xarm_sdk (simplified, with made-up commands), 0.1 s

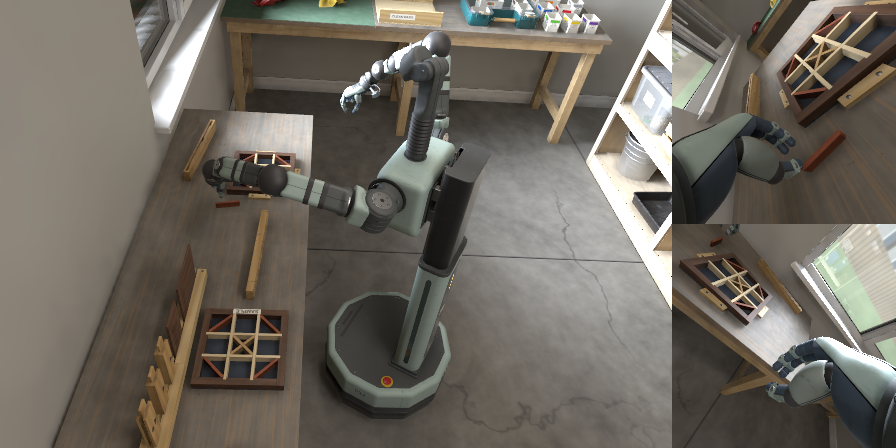R 450 -362 200, 0 0 -100, 94 34 0, 16, tips 13 25 104, 20 54 105, 6 54 105, -8 34 55. L 664 188 69, 0 -1 -100, -67 74 -1, 17, tips 13 -25 104, 20 -54 106, 5 -54 105, -8 -33 55. Base. Camera -299 1237 1277, 31 -65 -69, -87 -49 7
right.set_servo_cartesian([450.5, -361.6, 200.2, -180.0, -0.1, 109.7])
right.set_gripper_position(167)
right.move_thumb(12.5, 25.1, 104.1)
right.move_index(20.2, 53.5, 105.1)
right.move_middle(5.6, 53.7, 104.8)
right.move_ring(-8.2, 34.0, 55.4)
left.set_servo_cartesian([663.8, 187.8, 68.6, -179.7, -0.2, -138.0])
left.set_gripper_position(176)
left.move_thumb(12.7, -24.6, 104.1)
left.move_index(20.3, -53.9, 105.8)
left.move_middle(5.0, -53.8, 105.1)
left.move_ring(-8.1, -33.5, 55.5)
base.move(0.0, 0.0, 0.0)

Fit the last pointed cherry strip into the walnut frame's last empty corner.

right.set_servo_cartesian([450.3, -361.6, 200.3, -180.0, 0.0, 109.7])
right.move_thumb(12.6, 25.2, 104.1)
right.move_index(20.2, 52.7, 105.1)
right.move_middle(5.5, 53.8, 104.8)
right.move_ring(-8.2, 34.0, 55.5)
left.set_servo_cartesian([658.8, 183.2, 60.8, -179.7, -0.2, -138.0])
left.set_gripper_position(177)
left.move_thumb(12.7, -24.7, 104.1)
left.move_index(20.2, -54.6, 105.4)
left.move_middle(5.3, -54.0, 104.9)
left.move_ring(-8.2, -33.5, 55.6)
